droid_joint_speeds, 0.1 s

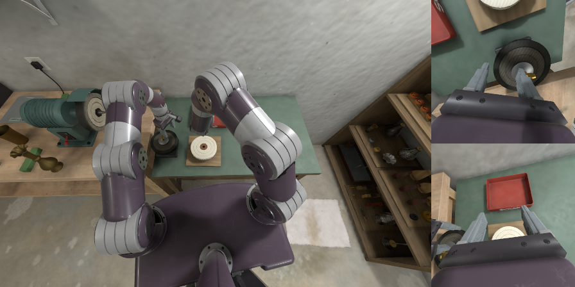R joints -29 30 29 105 53 -35 162, 519 -55 1032, 71 -14 -69, -19 -98 0, 75. L joints -6 61 3 80 0 37 56, 540 139 943, -1 1 -100, -76 65 1, 60. Torso joints 827. Base. Camera 7 -13 1685, 47 -10 -87, -20 -98 0

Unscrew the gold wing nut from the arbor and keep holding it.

[0.00, -0.01, 0.01, 0.01, -0.01, -0.01, 0.01, 0.20, 0.21, 0.06, -0.04, -0.13, 0.05, 0.15, -0.70, 0.37, 0.000, 0.000, 0.000, 0.00]
